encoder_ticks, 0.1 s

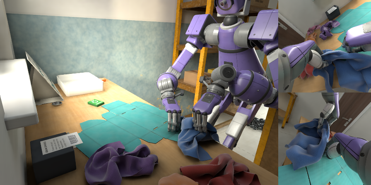R joints 58 15 -46 88 51 -44 -25, 525 87 755, 17 30 -94, 46 82 34, 0, tips 13 52 121, 22 46 124, 3 51 124, -13 51 122. L joints 51 36 -30 118 17 -89 47, 509 191 810, 0 0 -100, -99 -15 0, 0, tips 14 -37 125, 19 -52 126, 2 -50 127, -13 -47 122. Torso joints 384. Base. Camera 1036 560 1155, -53 -78 -33, -83 55 2
2712,2216,1528,3047,2628,1547,1764,0,13,52,121,22,46,124,3,51,124,-13,51,122,2630,2455,1703,3389,2241,1039,2578,0,14,-37,125,19,-52,126,2,-50,127,-13,-47,122,384,0,0,2048

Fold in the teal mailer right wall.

2706,2212,1517,3016,2628,1552,1748,0,19,71,110,19,33,117,5,42,121,-13,51,122,2634,2460,1710,3394,2251,1032,2575,0,19,-70,109,20,-33,117,5,-38,120,-13,-47,122,384,0,0,2048
